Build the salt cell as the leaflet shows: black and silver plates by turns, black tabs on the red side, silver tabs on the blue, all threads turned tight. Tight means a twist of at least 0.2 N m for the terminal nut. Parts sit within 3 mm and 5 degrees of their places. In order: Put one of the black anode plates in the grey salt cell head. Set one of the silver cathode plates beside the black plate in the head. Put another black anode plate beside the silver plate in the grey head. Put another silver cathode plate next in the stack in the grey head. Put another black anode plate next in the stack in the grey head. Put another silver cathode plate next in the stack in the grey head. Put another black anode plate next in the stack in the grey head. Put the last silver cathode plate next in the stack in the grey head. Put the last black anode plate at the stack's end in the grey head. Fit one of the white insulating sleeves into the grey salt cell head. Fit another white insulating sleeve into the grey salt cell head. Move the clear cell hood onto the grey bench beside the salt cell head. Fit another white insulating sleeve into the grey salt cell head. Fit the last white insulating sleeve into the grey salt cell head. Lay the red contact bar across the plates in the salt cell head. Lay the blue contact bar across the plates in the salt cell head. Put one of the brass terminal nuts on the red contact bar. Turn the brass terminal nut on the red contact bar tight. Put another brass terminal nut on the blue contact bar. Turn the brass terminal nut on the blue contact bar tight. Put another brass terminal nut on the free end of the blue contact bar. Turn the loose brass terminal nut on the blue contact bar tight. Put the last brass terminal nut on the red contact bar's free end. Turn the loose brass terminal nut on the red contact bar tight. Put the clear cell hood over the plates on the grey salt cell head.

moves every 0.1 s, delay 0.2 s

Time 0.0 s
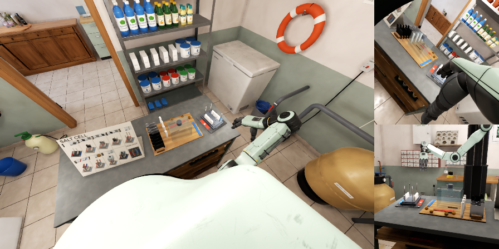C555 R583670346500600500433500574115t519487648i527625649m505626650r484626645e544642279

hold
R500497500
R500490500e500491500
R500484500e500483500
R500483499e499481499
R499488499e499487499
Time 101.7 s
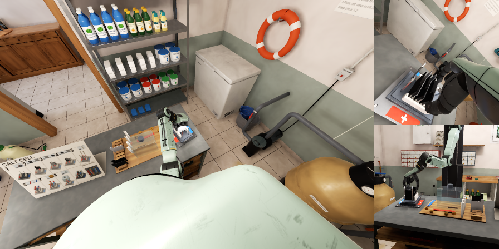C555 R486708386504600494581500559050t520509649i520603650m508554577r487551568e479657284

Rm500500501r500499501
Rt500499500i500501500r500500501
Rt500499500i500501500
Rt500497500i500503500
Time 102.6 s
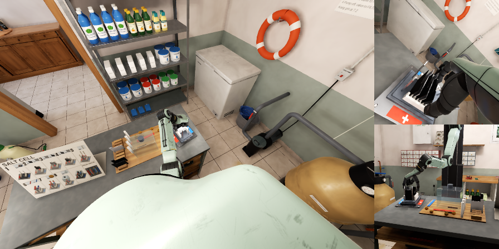C555 R486710386504600494581500559062t520501649i519611650m508553582r487550572e479657284

Rm500501503
hold
Rm500500502
Rm500500501
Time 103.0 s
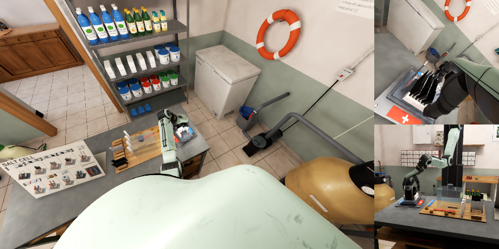C555 R486710386504600494581500559064t520499649i519613650m508552589r487549579e479657284

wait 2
R500484500500498500500
R500469500500496500500
R499466499500491500500
R497469498499485499500
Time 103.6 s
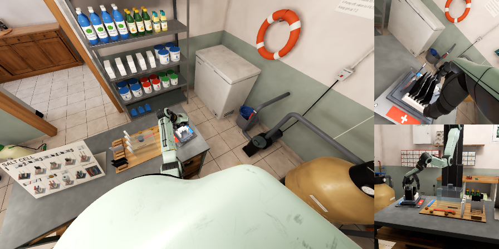C555 R486705386504600495580500561064t520499649i519613650m508553590r487549579e479657283

R494470496499482499500
R491471494499482500500
R486474491499482500500
R481478489499482499500
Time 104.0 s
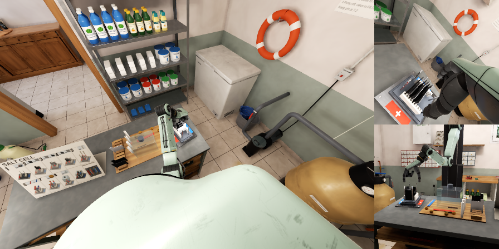C555 R483689384507600495561500579064t520499649i519613650m508553590r487549579e480659280

R477485487499482499500
R474491485499482500500
R474495484500483500500
R473499484500483499500
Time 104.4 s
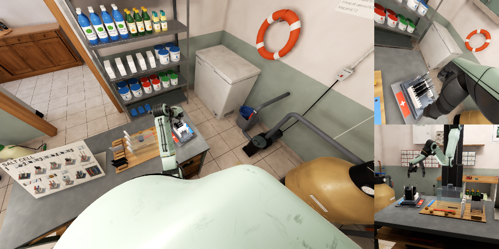C555 R473682379509600497536500593064t520499649i519613650m508553590r487549579e479661275

R473502484499482499500
R473504484499482500500
R473504484500482500500
R473504484500482500500
